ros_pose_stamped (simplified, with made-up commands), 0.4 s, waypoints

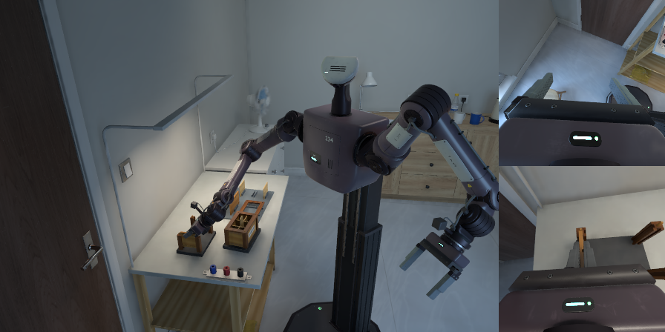R 548 -425 103, 50 -56 -66, -74 -67 1, 6. L 269 511 377, 65 -21 -73, -38 -92 -8, 110. Base. Camera 1019 910 1055, -48 -78 -41, -84 54 -4
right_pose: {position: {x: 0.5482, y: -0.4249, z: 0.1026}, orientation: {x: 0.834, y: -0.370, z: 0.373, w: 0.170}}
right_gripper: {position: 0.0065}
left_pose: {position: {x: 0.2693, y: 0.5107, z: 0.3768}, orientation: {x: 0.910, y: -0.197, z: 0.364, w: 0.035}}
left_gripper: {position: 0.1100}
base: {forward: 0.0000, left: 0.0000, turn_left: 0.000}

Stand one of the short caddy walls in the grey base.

right_pose: {position: {x: 0.5481, y: -0.4245, z: 0.0852}, orientation: {x: 0.834, y: -0.369, z: 0.373, w: 0.169}}
right_gripper: {position: 0.0002}
left_pose: {position: {x: 0.2692, y: 0.5106, z: 0.3769}, orientation: {x: 0.910, y: -0.197, z: 0.364, w: 0.035}}
base: {forward: 0.0000, left: 0.0001, turn_left: 0.000}
